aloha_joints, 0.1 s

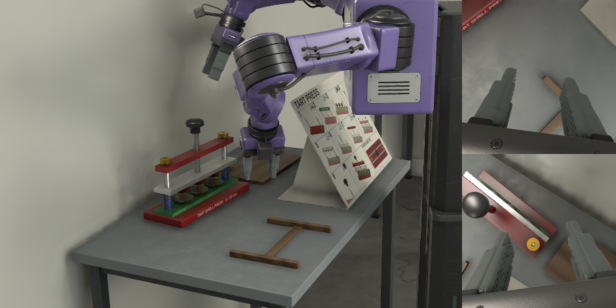R joints 111 73 75 131 59 83 16, 466 -221 318, 40 15 -90, 33 -94 -1, 60. L joints 94 44 57 133 48 50 7, 332 39 134, 9 -41 -91, -98 -22 0, 50. Torso joints 830. Base. Camera 234 1738 723, 9 -95 -30, -100 -8 -4
[1.642, 0.765, 0.999, 2.320, 0.846, 0.864, 0.129, 0.53, 1.946, 1.281, 1.313, 2.288, 1.022, 1.456, 0.284, 0.64, 0.830, 0.000, 0.000, 0.000]

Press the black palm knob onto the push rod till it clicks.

[1.642, 0.765, 0.999, 2.320, 0.845, 0.864, 0.129, 0.53, 1.942, 1.293, 1.305, 2.290, 1.015, 1.452, 0.277, 0.64, 0.830, 0.000, 0.000, 0.000]
